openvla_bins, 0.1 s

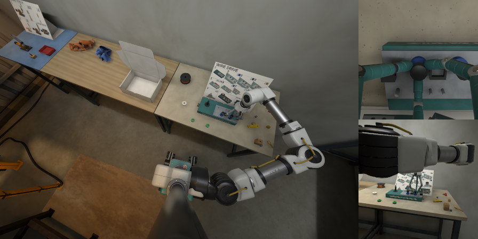R 412 -25 941, 1 35 94, -62 -73 28, 20, tips 0 -16 199, 15 9 199, -14 8 199. Base. Camera 954, -1 -36 -93

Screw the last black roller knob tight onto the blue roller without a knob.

128 128 128 128 128 128 8 128 125 129 133 130 131 123 131 130 128 128 128
